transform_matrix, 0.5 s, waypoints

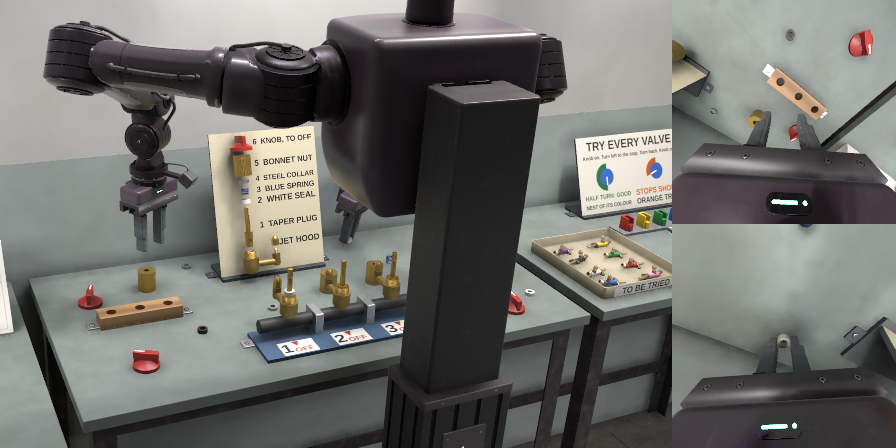R 611 -184 21, 16 11 -98, -57 82 0, 18. L 442 327 154, 0 0 -100, -55 83 0, 37. Base. Camera -1121 741 896, 82 -42 -40, -43 -90 6
right matrix: -0.807 -0.568 0.162 0.611 -0.557 0.823 0.111 -0.184 -0.197 -0.001 -0.980 0.021; gripper: 0.018
left matrix: -0.832 -0.555 0.001 0.442 -0.555 0.832 -0.003 0.327 0.001 -0.003 -1.000 0.154; gripper: 0.037
base: 0.000 0.000 0.000

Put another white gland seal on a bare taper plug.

right matrix: -0.770 -0.619 0.154 0.488 -0.607 0.786 0.121 -0.118 -0.196 0.000 -0.981 0.111; gripper: 0.015
left matrix: -0.832 -0.555 0.002 0.442 -0.555 0.832 -0.002 0.327 0.000 -0.003 -1.000 0.155
